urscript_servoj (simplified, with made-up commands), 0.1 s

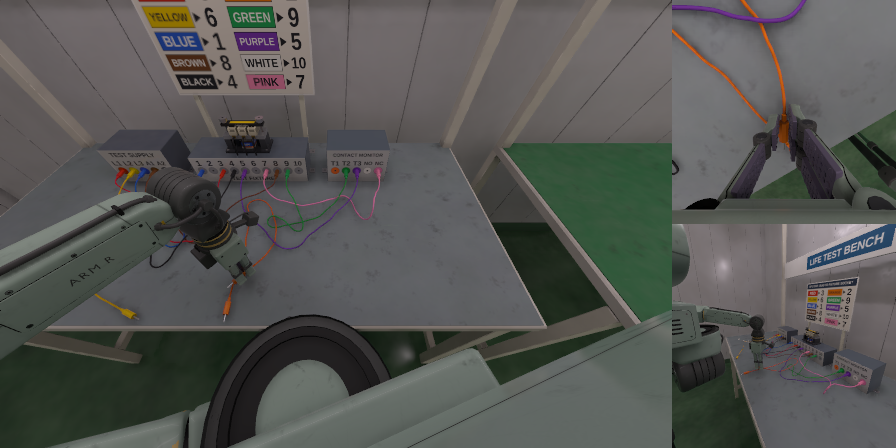R joints -93 108 82 139 -108 -82 -168, 517 112 48, 1 0 -100, -84 -54 0, 11. Torso joints 602. Base. Head -18 52. Camera 227 -23 524, 59 -19 -79, -31 -95 0
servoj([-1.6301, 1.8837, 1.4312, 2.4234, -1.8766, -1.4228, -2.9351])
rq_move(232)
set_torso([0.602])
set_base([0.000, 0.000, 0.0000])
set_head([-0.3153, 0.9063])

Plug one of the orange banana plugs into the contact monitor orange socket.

servoj([-1.5686, 1.9057, 1.3412, 2.3827, -1.9611, -1.4769, -2.8201])
rq_move(254)
